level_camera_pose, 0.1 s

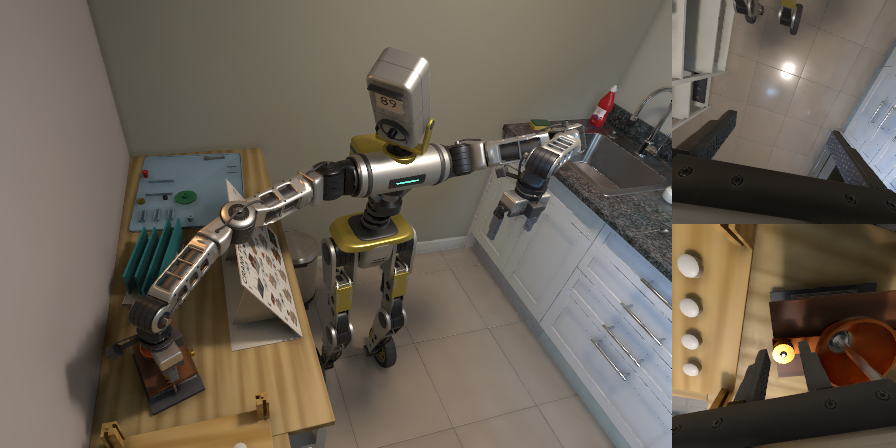R -307 919 513, 0 100 0, -66 0 75, 35. L 516 703 827, 0 100 0, 93 0 36, 110. Base. Camera 1047, 5 66 75, 100 -8 0
R423730378500600500434500575035 L629676457500600500593500536110 B500500500

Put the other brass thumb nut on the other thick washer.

R424723379500600500430500572035
